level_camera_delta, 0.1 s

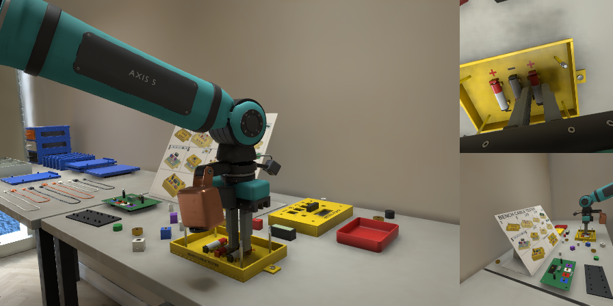R 11 249 606, 0 100 0, 75 0 -67, 18. Camera 281, 0 13 99, 100 3 0

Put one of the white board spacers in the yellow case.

R497473514500498500500
